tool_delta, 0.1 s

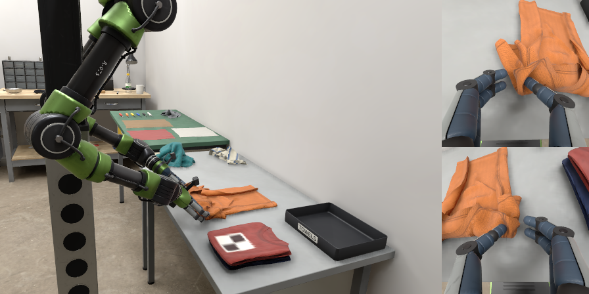R -41 532 1066, 63 67 38, 40 14 -91, 28, tips 0 -23 145, 12 22 147, -12 22 147. L -132 533 1286, 71 67 21, 40 -14 -91, 28, tips 0 23 145, 12 -22 146, -12 -22 146. Base. Camera 1372, 1 27 96, 100 -5 0

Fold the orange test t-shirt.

R504502496500496499501t500501500i500500500m500500500 L504496495501496500499t500501500i500500500m500500500 B500500500
